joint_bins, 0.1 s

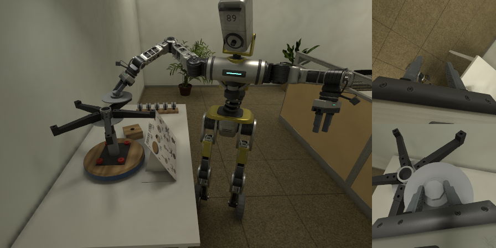R joints 69 138 -82 122 67 -40 -134, 228 -636 413, 51 -50 -70, -69 -72 1, 42. L joints 106 101 -90 132 90 -89 -108, 320 389 405, 29 0 -96, 63 -75 19, 52. Torso joints 471. Base. Camera 1157 56 839, -83 -24 -51, -29 96 1

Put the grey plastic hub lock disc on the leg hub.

128 128 128 128 128 128 128 75 128 128 128 128 128 128 128 120 128 128 128 128
